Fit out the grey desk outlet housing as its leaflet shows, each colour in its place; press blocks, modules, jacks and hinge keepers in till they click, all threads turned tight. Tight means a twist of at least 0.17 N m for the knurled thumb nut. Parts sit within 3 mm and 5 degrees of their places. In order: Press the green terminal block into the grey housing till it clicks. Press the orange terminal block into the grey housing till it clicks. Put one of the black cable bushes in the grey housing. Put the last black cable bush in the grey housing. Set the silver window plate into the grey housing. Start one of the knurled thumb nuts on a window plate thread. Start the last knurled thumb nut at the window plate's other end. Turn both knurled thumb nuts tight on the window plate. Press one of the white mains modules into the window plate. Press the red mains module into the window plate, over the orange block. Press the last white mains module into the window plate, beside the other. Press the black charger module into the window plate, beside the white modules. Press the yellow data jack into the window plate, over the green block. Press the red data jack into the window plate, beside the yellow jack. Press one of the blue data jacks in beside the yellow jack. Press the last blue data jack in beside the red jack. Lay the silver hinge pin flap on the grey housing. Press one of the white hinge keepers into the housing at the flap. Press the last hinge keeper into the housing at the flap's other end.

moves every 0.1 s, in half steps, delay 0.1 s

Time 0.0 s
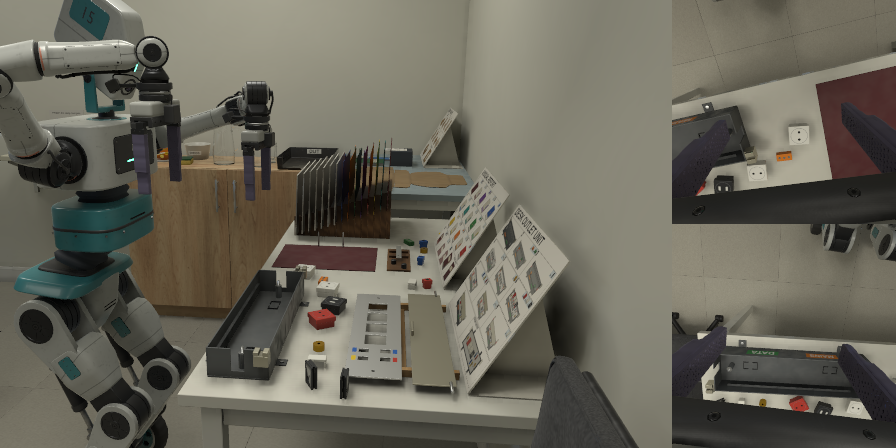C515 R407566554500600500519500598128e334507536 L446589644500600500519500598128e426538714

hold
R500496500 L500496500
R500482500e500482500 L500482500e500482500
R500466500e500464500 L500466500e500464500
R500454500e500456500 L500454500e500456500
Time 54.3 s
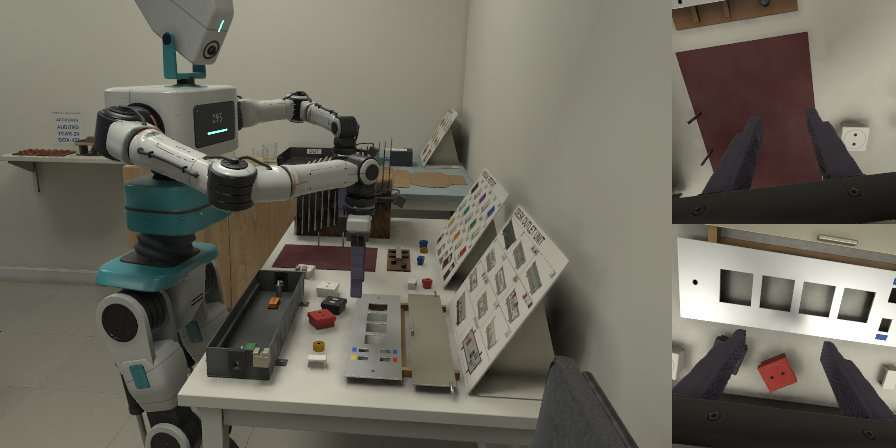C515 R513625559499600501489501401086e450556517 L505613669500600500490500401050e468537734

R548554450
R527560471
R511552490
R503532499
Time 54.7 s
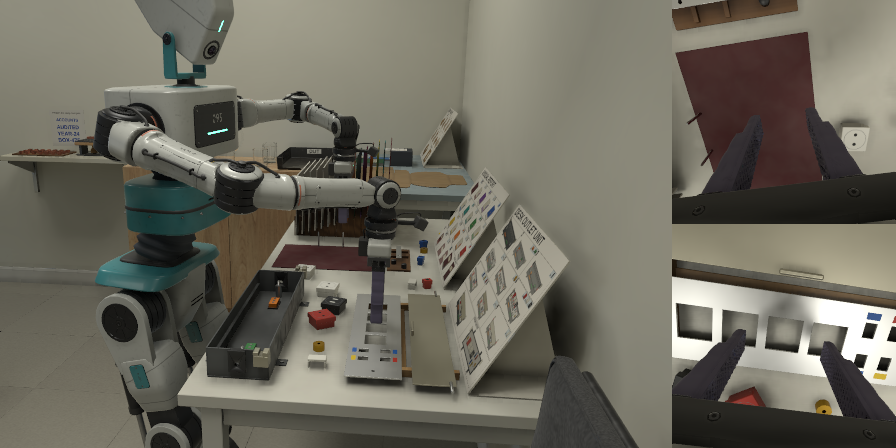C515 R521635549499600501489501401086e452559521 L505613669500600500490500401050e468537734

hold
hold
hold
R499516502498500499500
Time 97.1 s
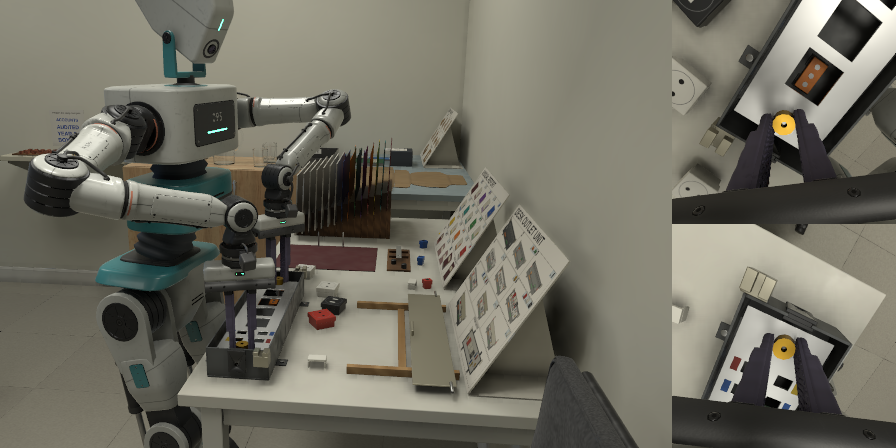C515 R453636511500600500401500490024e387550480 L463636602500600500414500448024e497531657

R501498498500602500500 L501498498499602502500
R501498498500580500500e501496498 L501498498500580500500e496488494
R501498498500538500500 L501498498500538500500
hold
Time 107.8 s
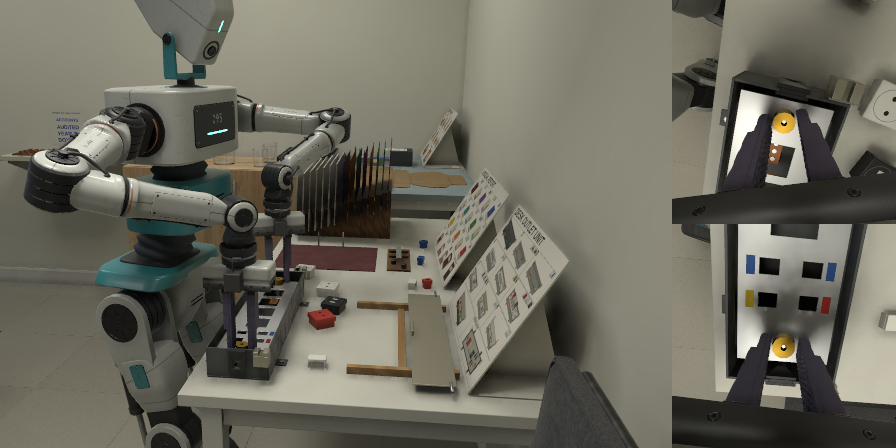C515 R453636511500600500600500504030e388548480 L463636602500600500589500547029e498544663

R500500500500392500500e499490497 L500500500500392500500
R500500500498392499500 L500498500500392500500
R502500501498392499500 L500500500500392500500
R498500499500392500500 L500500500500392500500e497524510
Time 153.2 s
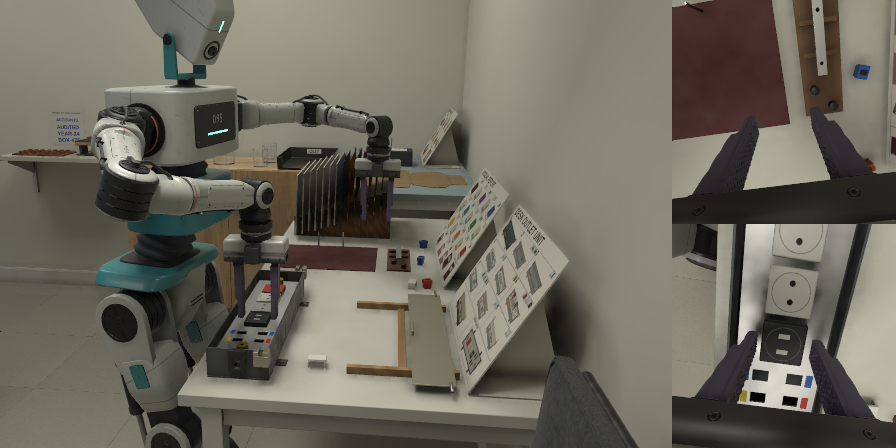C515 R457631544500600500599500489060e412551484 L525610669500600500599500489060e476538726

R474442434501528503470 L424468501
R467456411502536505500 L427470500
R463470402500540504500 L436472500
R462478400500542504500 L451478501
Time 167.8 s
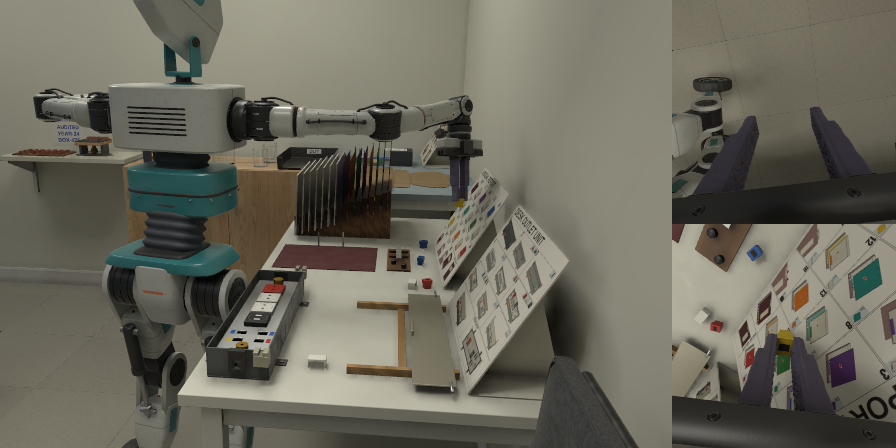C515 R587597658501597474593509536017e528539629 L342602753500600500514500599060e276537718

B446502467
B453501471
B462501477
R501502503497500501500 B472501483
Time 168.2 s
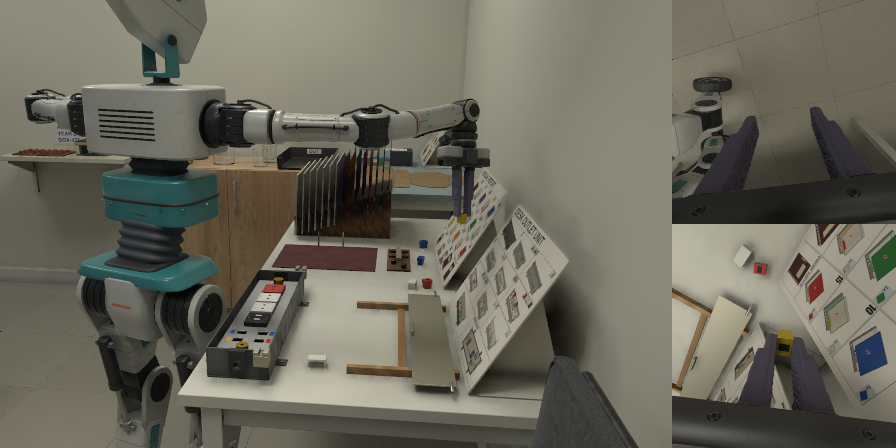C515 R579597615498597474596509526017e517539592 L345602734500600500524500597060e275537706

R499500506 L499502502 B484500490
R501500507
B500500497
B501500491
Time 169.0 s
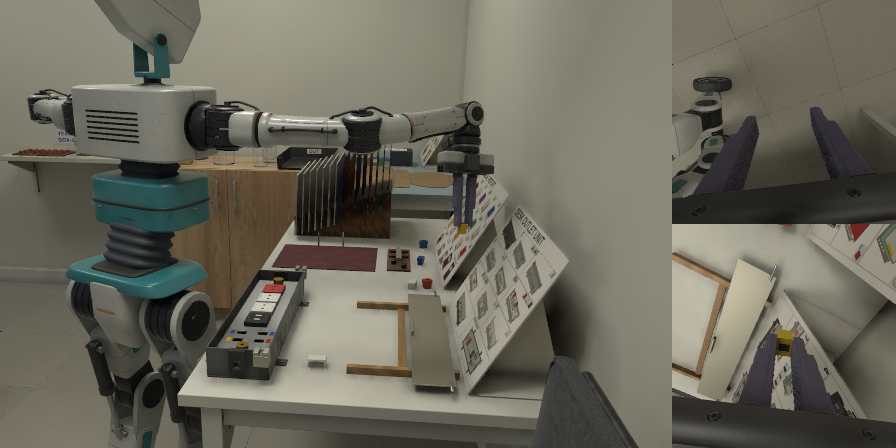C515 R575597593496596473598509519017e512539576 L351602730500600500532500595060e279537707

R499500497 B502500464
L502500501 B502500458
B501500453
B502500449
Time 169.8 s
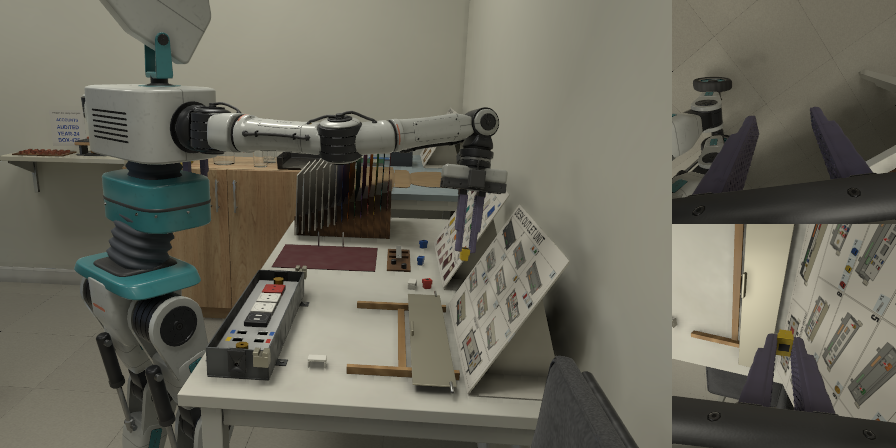C515 R564597540489596476599509491017e499539541 L387602734500600500557500583060e311537731

B503499430
R498500499 B503499427
L503500499 B503500424
B503500422
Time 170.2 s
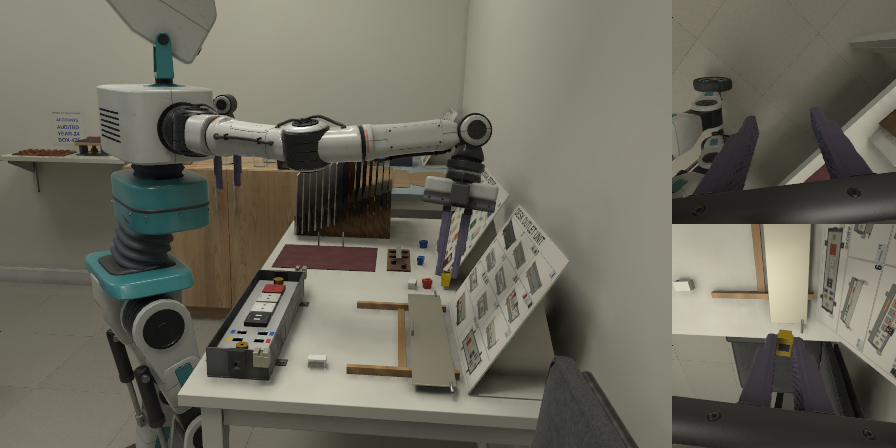C515 R543597497483596479594509467017e476539511 L418602729500600500575500566060e349537746

B503500420
B503500418
B504500416
B504499416
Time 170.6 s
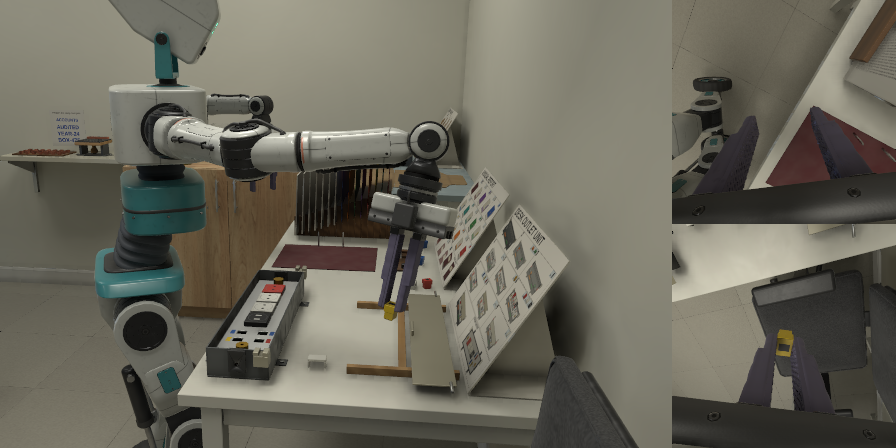C515 R516597465479596483585509448017e457539495 L444602718500600500587500549060e376537750

B504499416
B503500416
B503500416
B503500416
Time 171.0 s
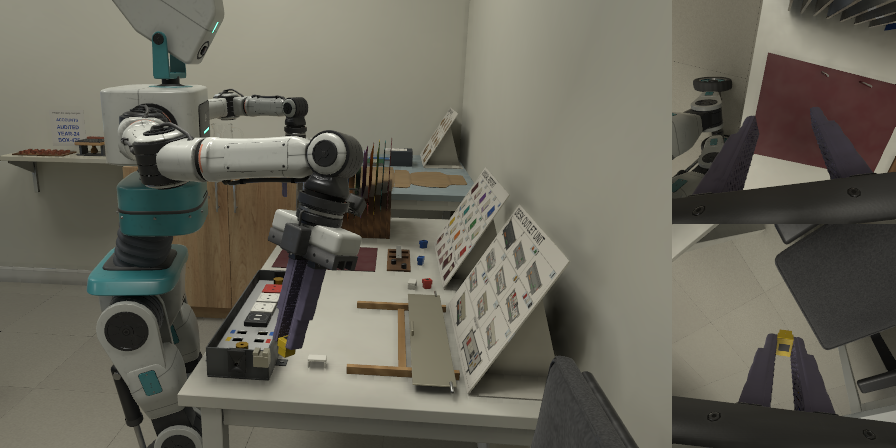C515 R475597435476596489568509428017e426539479 L471602698500600500597500524060e413537747

B504500417
B504500419
B503500421
B503499423
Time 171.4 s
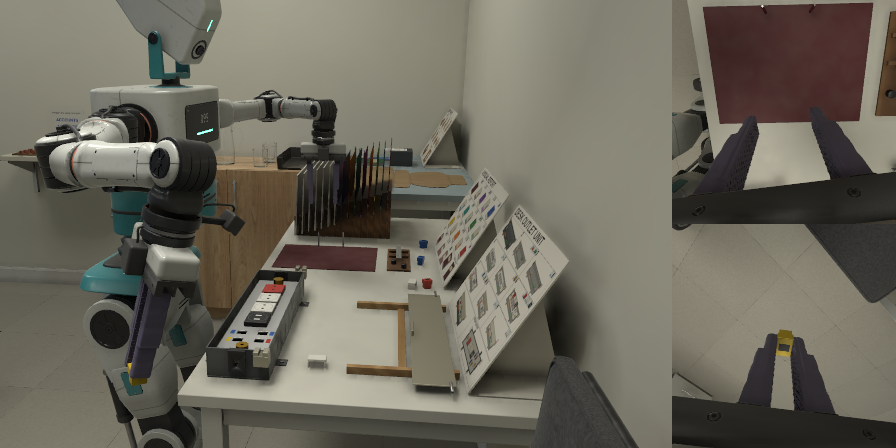C515 R429597418474596496548509413017e393539473 L492602673500600500600500499060e448537734

B503499426
B503500429
B503500432
B503500435
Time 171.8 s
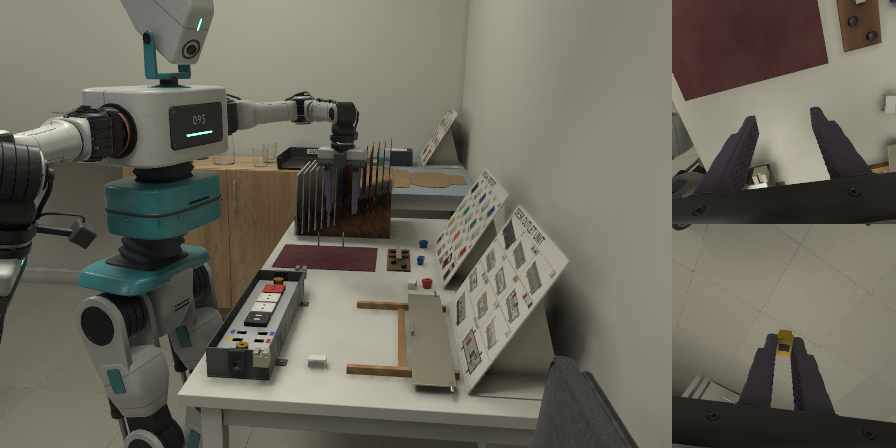C515 R385597412473596502527509404017e362539474 L504602646500600500597500476060e476537716

B503500439
B502500443
L499500502 B502500447
R502498501 B502500452
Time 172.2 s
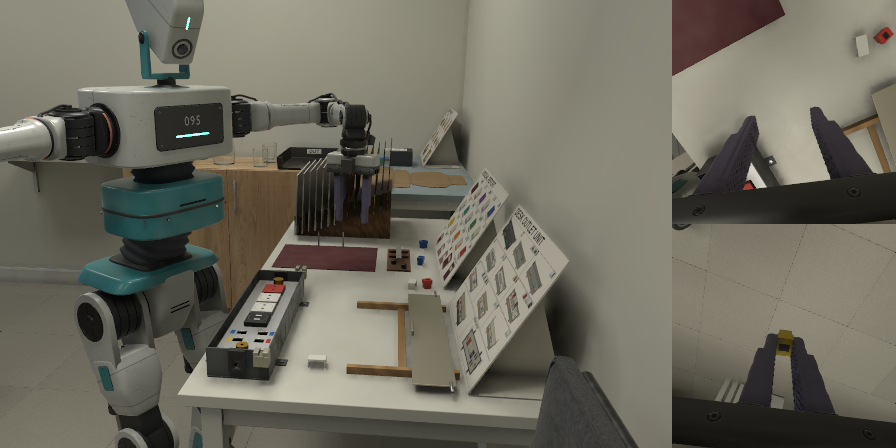C515 R348597415474596507508509401017e338539480 L510602622500600500591500458060e495537696

R503500499 B502500457
L502500501 B502500462
B501500467
B501500472
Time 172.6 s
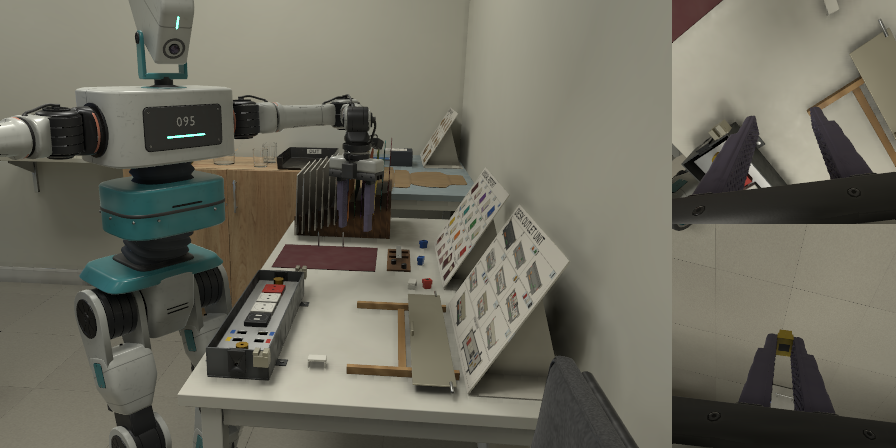C515 R323597421475596510494509401017e321539487 L511602605500600500584500446060e506537680

B501500477
R503500499 B501500483
L499500502 B500500489
B500500494
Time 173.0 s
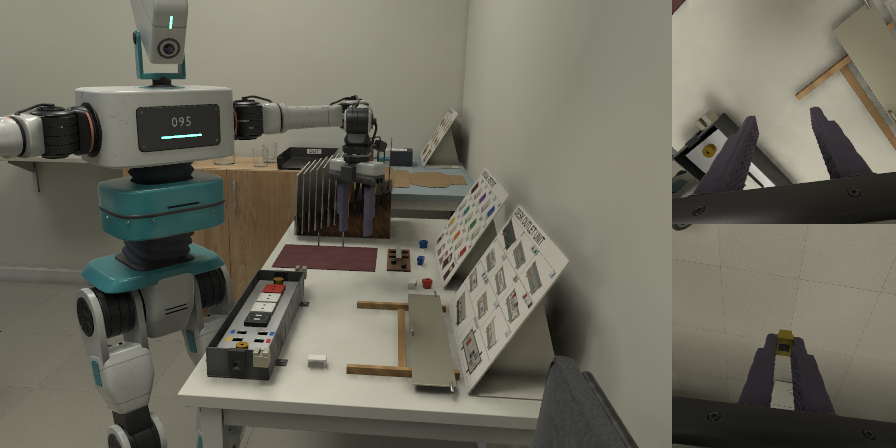C515 R310597426476596512487509401017e313539492 L510602595500600500580500440060e511537671

R500498500
hold
hold
hold
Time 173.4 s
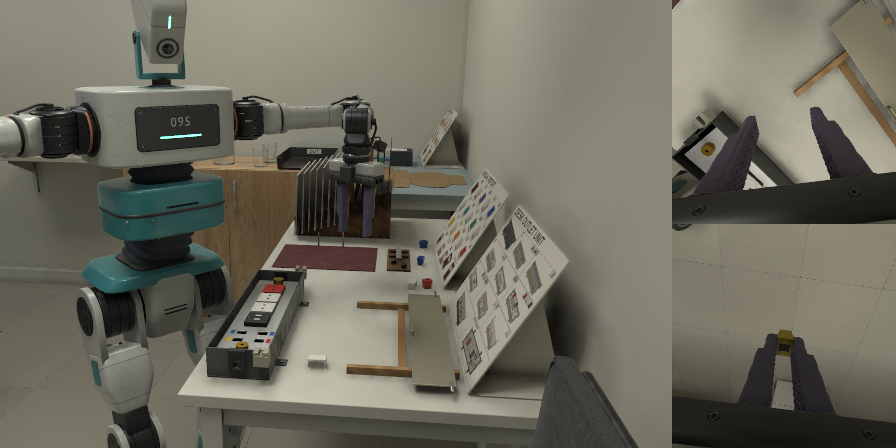C515 R308597427476596512486509401017e312539492 L510602594500600500579500439060e512537670

R505500504
R530504521
R559510539
R577512552
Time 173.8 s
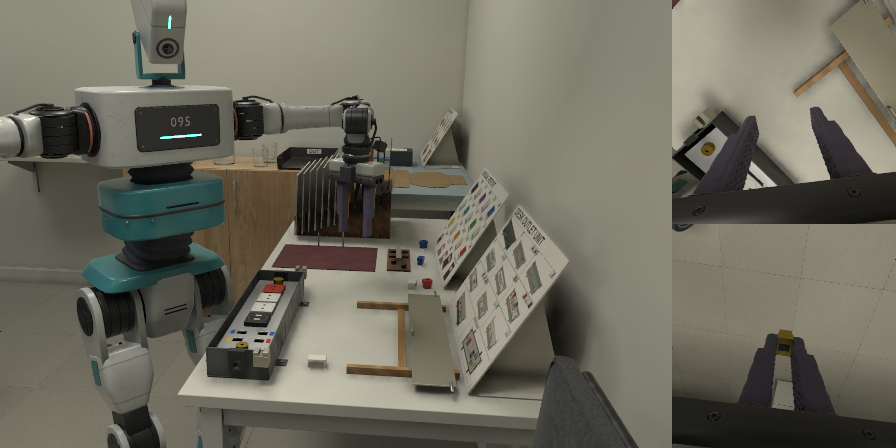C515 R313597430476596512486509401017e308539494 L510602594500600500579500439060e512537670

R586514561501500498500
R588514562
R588514562
R590514561
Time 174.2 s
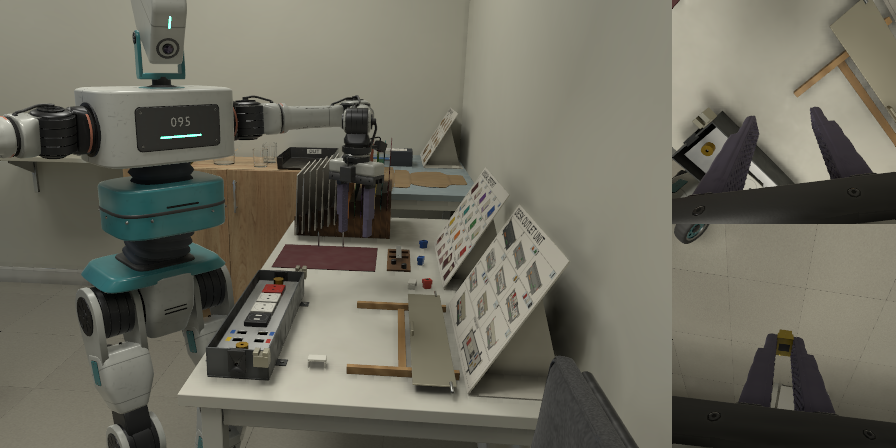C515 R328600441475596511487508401017e305540497 L510602595500600500579500439060e512537670

R590514561
R589514560
R588514562501498498500
R588514562
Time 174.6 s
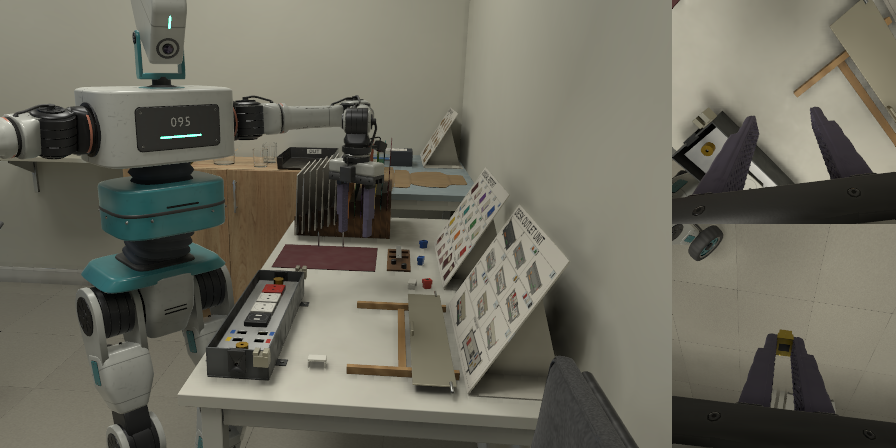C515 R348603454476596511487508401017e307541495 L510602594500600500579500439060e512537670

R589514560e535504479
R589514560
R589514560
R589514560
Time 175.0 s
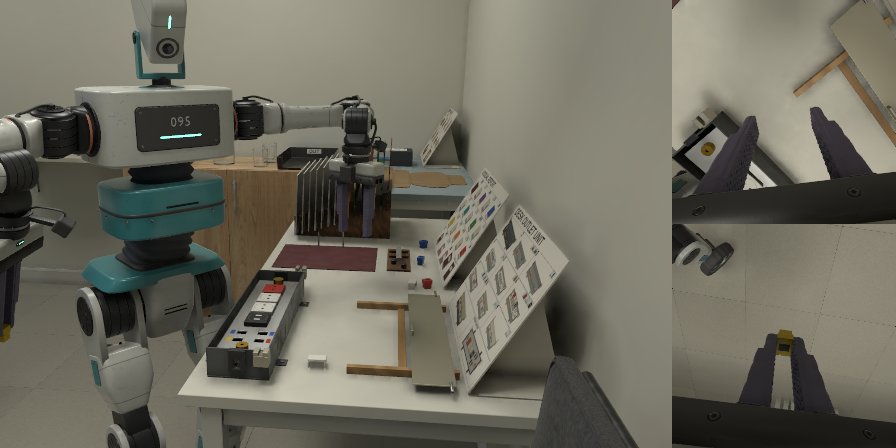C515 R367606468476596511487508401017e315543491 L510602594500600500579500439060e512537670

R587514559
R587514559
R587514559
R587514559501498498500
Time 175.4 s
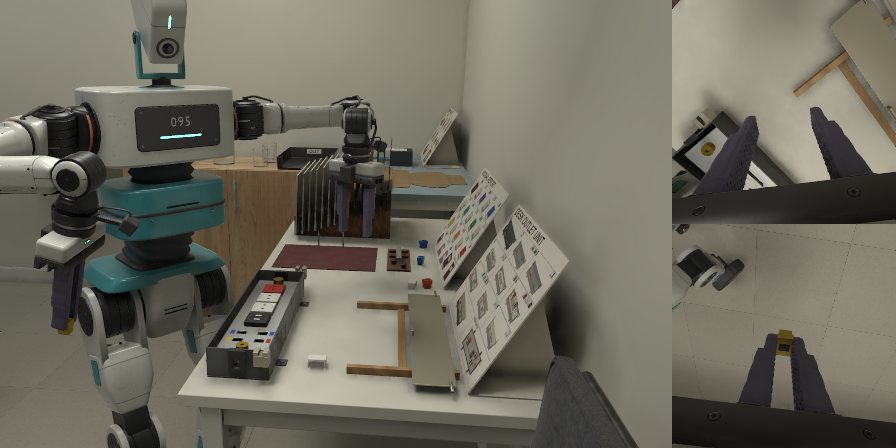C515 R386609481476596511487508401017e329546486 L510602594500600500579500439060e512537670

R588514562e579504487
R588514562e585490490
R587514559e590500497
R587514559e591508504
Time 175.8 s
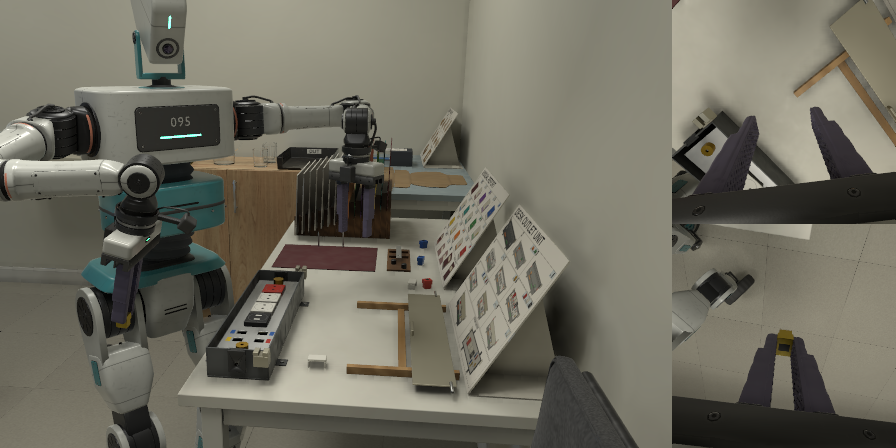C515 R406612495476596511488509401017e347548483 L510602594500600500579500439060e512537670

R587514559
R587514559
R587516559
R587518559
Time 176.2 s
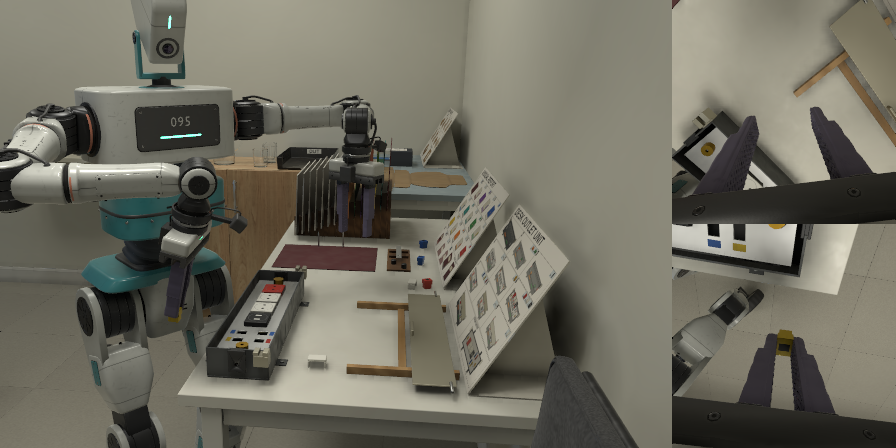C515 R425616508476596512488509401017e368550485 L510602594500600500579500439060e512537670

R583522558
R573538551499498497500
R560552542
R539554525
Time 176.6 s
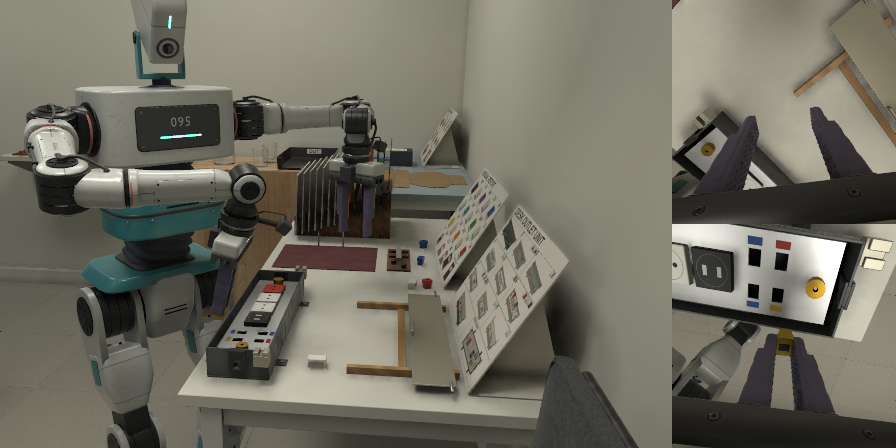C515 R443621520476596511489509401017e387553493 L510602595500600500579500439060e512537670

R517546510
R505528503
hold
hold
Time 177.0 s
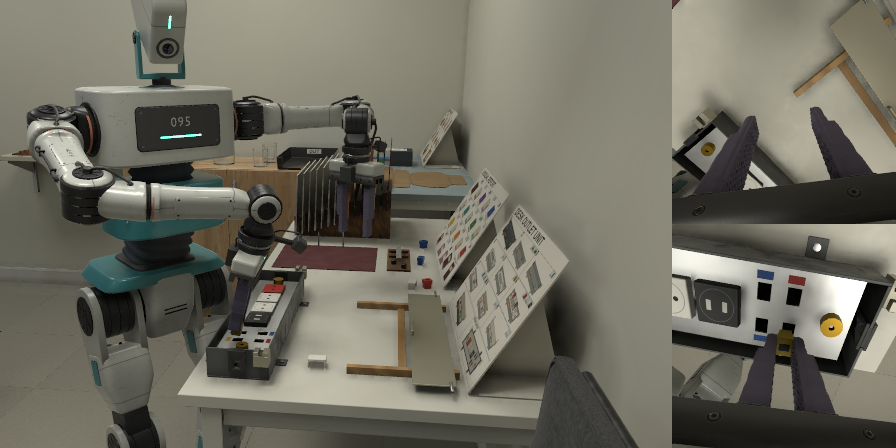C515 R448631524476597511489509401017e392558497 L510602594500600500579500439060e512537670

hold
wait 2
R499498497
hold
hold
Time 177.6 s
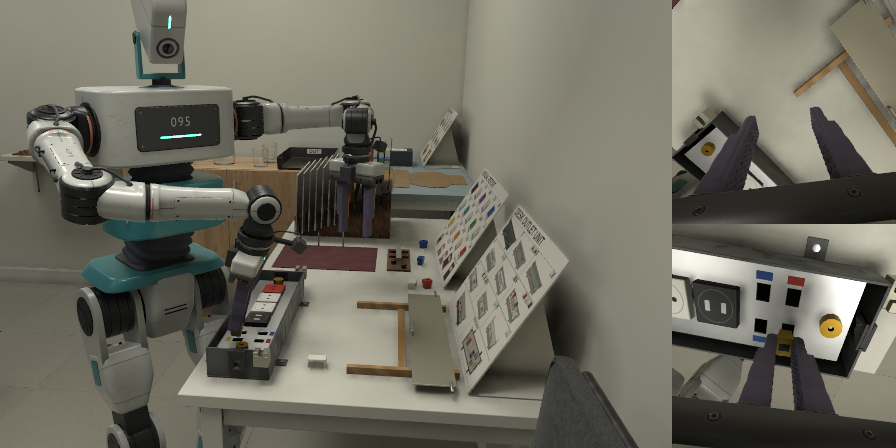C515 R448631524477597511489509401017e392558497 L510602595500600500579500439060e512537670

hold
R502506501
R504512502
R502514501
R501512498
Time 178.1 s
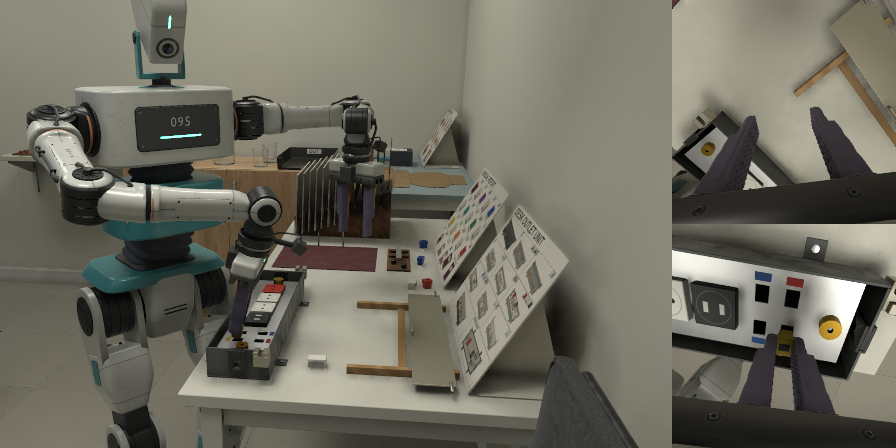C515 R448632524476597511489509401017e392558497 L510602594500600500579500439060e512537670

R505506494
R507502490
R505504494492500494500
R504506495484500488500
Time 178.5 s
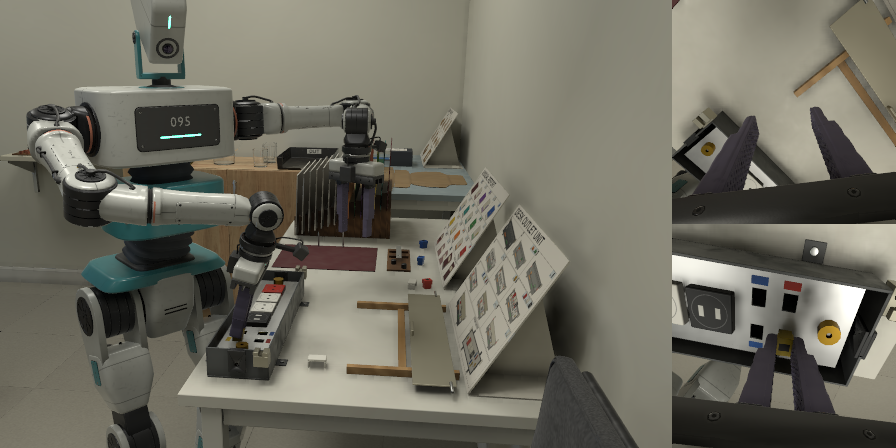C515 R449633523476596512489510401017e393559498 L510602595500600500579500439060e512537670

R503506499485500489500
R500506500491500491500
R500506500494500495500
hold
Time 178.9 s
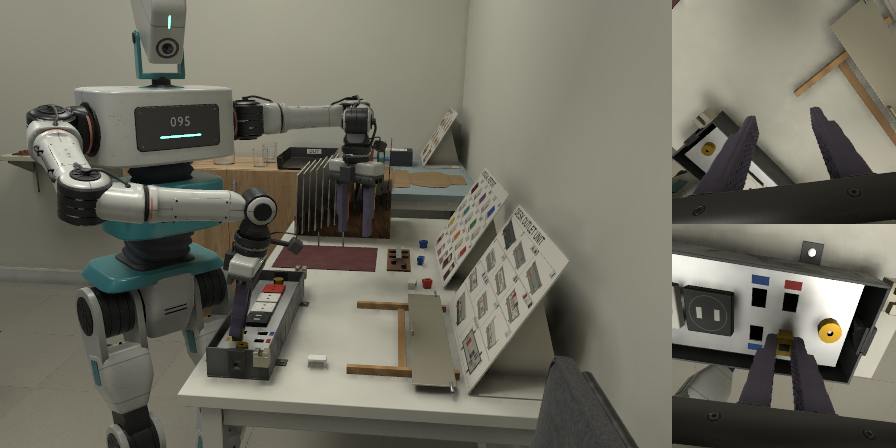C515 R449634524482598503490501401017e390559496 L510602595500600500579500439060e512537670

hold
R501516498
R501526498
R501528498
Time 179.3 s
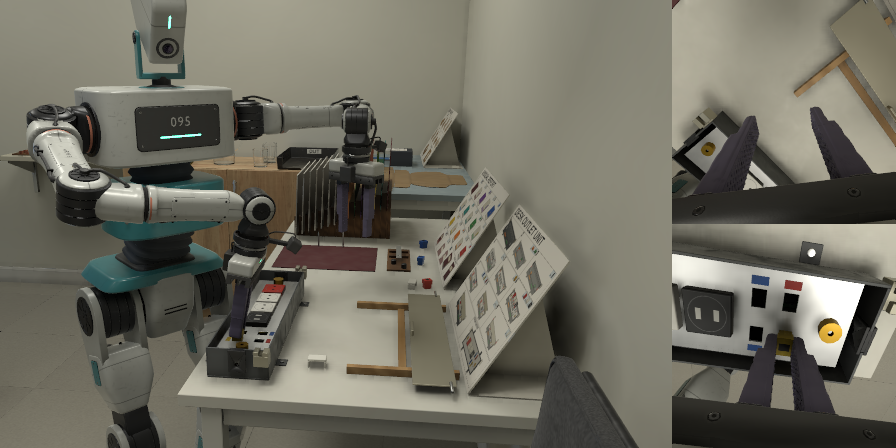C515 R448635524483598502490500401017e390559496 L510602595500600500579500439060e512537670

R500532500
hold
R500526500
hold
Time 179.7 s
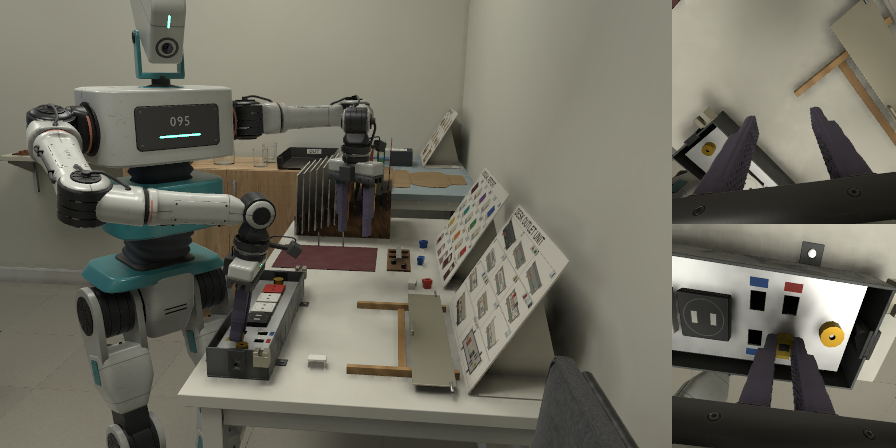C515 R448636524483598502490500401017e391560497 L510602595500600499579500439060e512537670

hold
R500510500
R500496500
R500494500
hold
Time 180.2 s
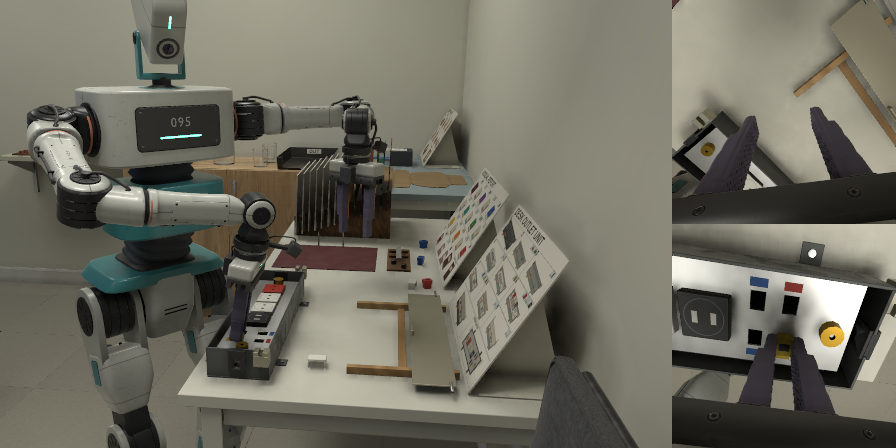C515 R448636524483598502490500401017e390560497 L510602594500600500579500439060e512537670

hold
hold
R500494500500500500510
R500494500500500500506
hold
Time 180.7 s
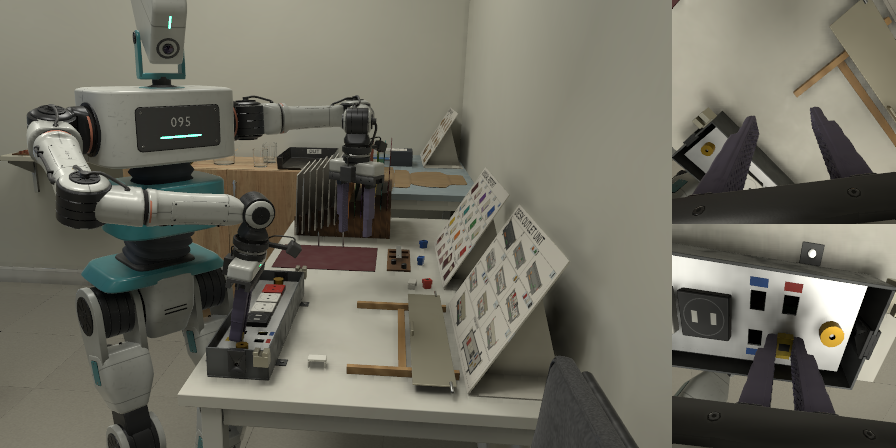C515 R448636524483599502490500401017e390560497 L510602594500600500579500439060e512537670

hold
hold
hold
hold
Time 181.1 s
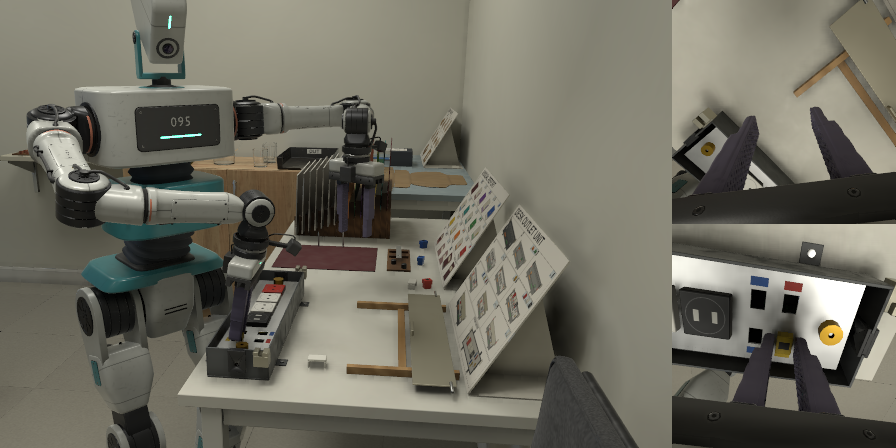C515 R448636524483599502490500401023e390559496 L510602594500600500579500439060e512537670

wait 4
R500502500
hold
hold
hold
R500476500 L530514516500512500470
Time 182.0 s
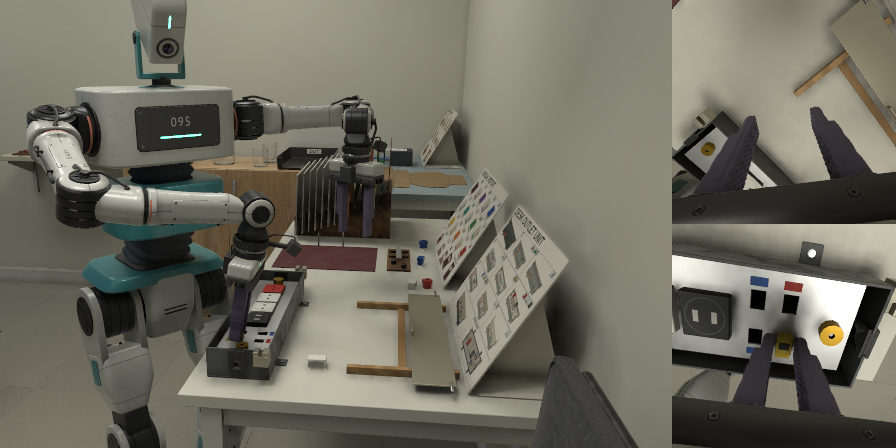C515 R448636524483599502490500401023e390559496 L510602594500600500579500439060e512537670

R493450497 L560526531500524500500
R469440481499500497500 L578534542500530500500
R441446461500500496500 L585536545500532500500
R423460448501500494500 L585538545499532497500
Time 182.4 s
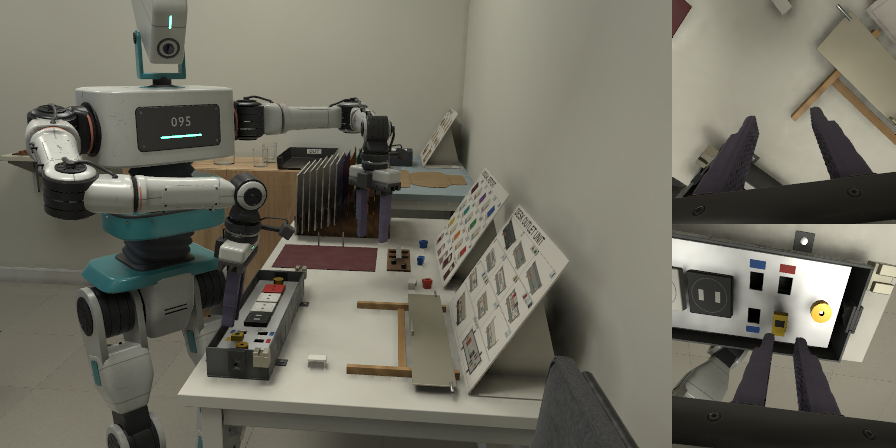C515 R442624519485599501490500401023e382554490 L526609603499600500565501424038e509539676

R415474446501500494500 L585538545499534497500
R413482445500500496500 L587536546499534497500
R413484445500500496500 L587538546499534497500
R411484444500500496500 L586542543501534498500
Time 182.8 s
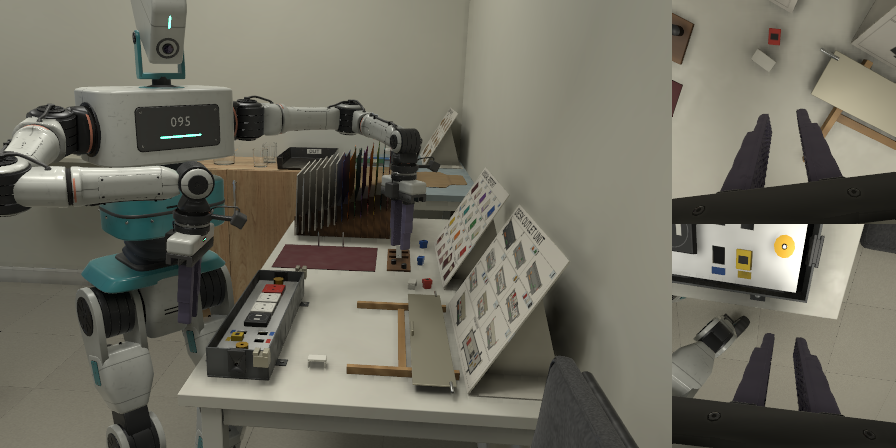C515 R423619507491600501490500401023e358550483 L545617613499600499543500410030e508540678

R412484442500500496500 L582546542501532498500
R414484443498500495500 L568558535499526497500
R413484445499500493500 L551566527499520497500e510510480
R415486446501500494500 L531562515502512496500e510506478
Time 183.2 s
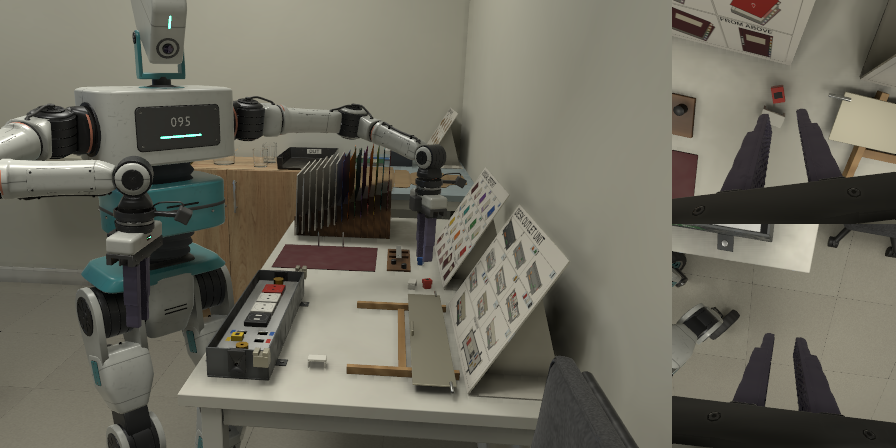C515 R406616496496600500490500401023e338548484 L558628620499600499526500403030e509542675

R422488449500500496500 L514548502500506496500e508508484
R439490460499500497500 L504526500e503508495
R456490472499500497500
R476496486
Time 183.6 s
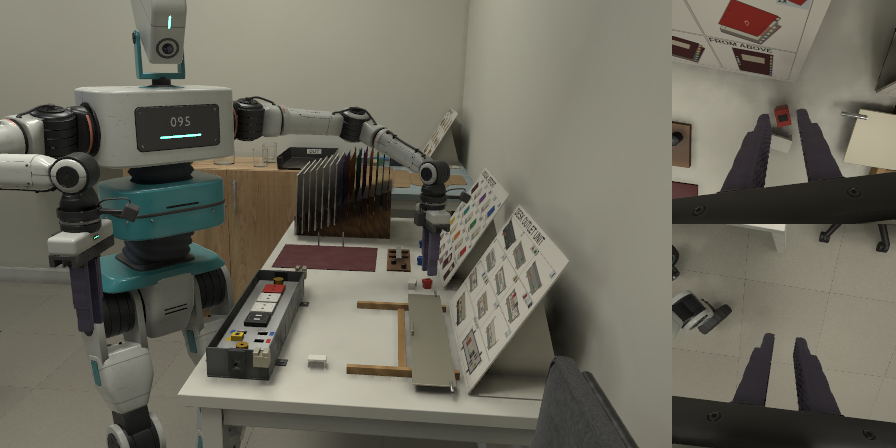C515 R391613486500600500490500401023e317544490 L561636622500600500522500402030e511544672

L499500497500500500500
hold
hold
L496516503500496500500
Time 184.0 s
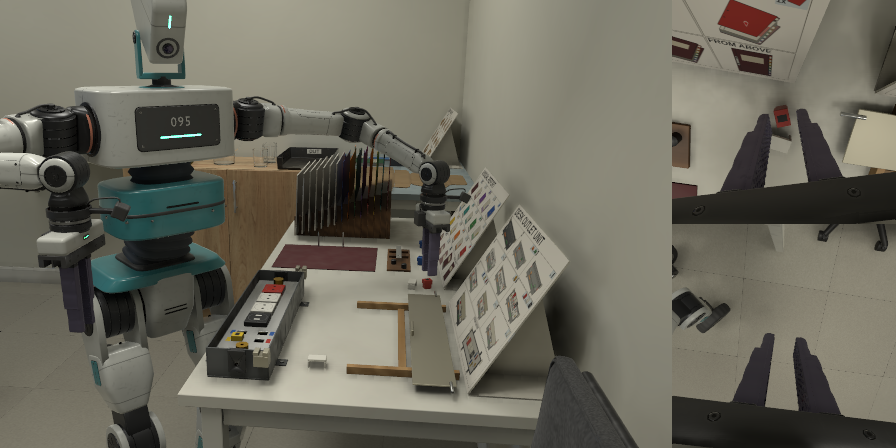C515 R389613485500600500490500401023e314543491 L561636622500600500522500402030e511544672

L492532503500492500500
L495534502
L500526500500498500500
L500516500
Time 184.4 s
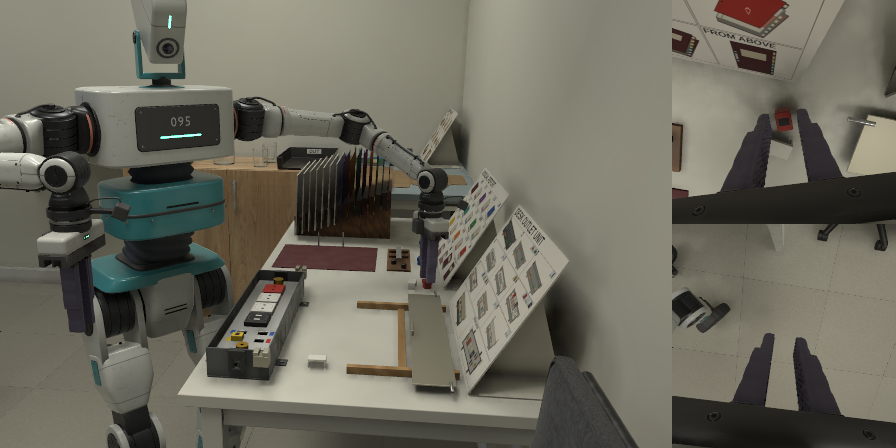C515 R389613485500600500490500401023e314543491 L560642622500600500525500403030e511545671

hold
L500502500
L500500500500500500470
hold
hold
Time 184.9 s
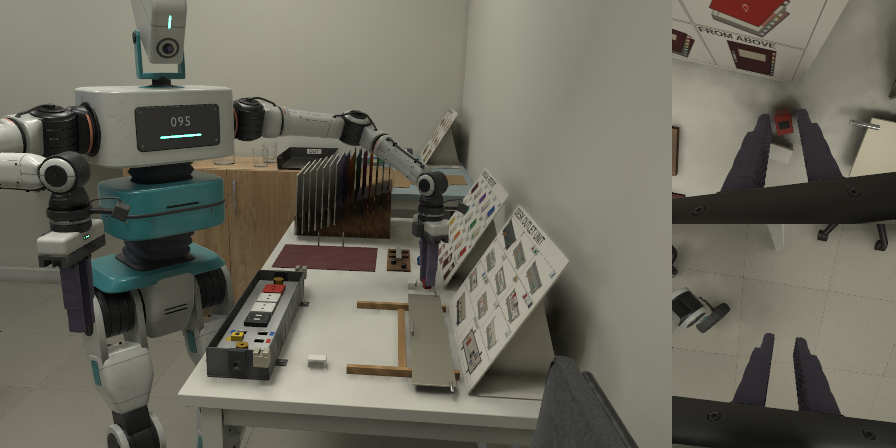C515 R389613485500600500490500401023e314543491 L560643622500600500525500403030e511546670

hold
hold
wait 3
L500464500
L498426499
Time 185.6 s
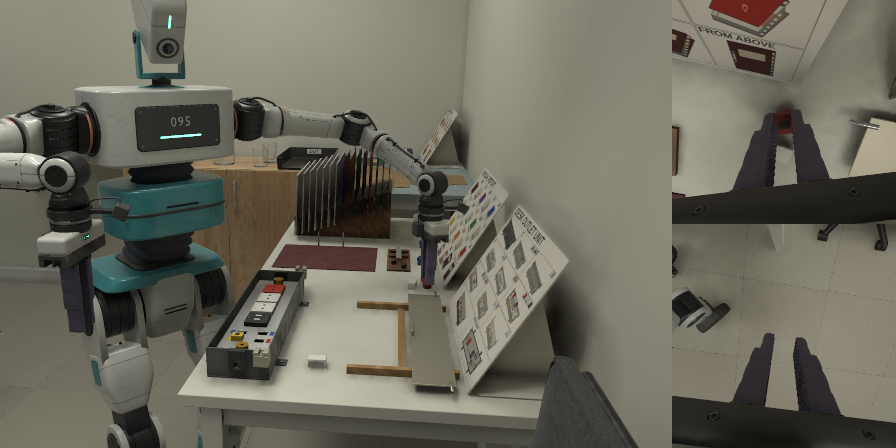C515 R389613485500600500490500401023e314543491 L560643622500600500525500403017e511546670

L491406491
L478408481500502500500
L457432460500504500500
L438460439500506500500
